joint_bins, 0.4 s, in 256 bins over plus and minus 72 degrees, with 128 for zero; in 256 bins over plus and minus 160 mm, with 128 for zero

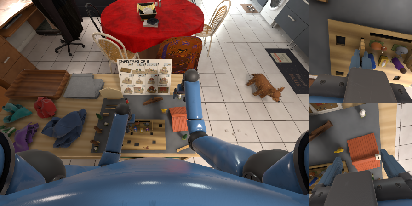R joints -4 18 97 0 -109 4, 553 -186 210, 10 0 -99, 0 -100 0, 94. L joints -8 -5 103 0 -97 7, 404 171 83, 0 0 -100, -1 -100 0, 7. Torso joints 801. Base. Head 0 60. Camera 97 0 910, 50 0 -87, 0 -100 0

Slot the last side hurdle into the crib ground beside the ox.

128 128 128 128 128 128 255 127 128 125 127 130 130 0 128 128 128 128 128 128
